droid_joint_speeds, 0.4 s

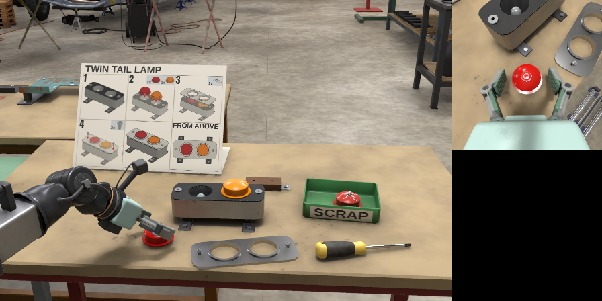R joints 23 93 71 71 -22 -48 -150, 727 -355 38, 54 -53 -66, -70 -71 0, 78. Torso joints 550. Camera -182 -587 604, 92 9 -39, 9 -100 -2

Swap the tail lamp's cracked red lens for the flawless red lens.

[0.00, -0.02, 0.000, 0.000, -0.01, 0.02, 0.01, 0.18, 0.000]
